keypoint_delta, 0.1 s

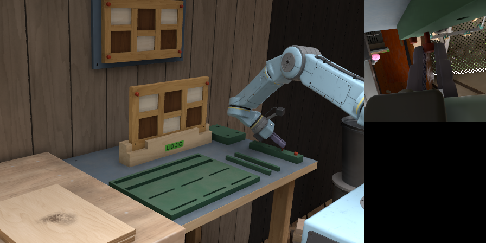R 373 476 1425, 78 59 -21, 25 0 97, 11. Base. Camera 511, 1 28 96, 100 -5 0

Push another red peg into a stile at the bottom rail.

R492472495497507511492506490 B500500500
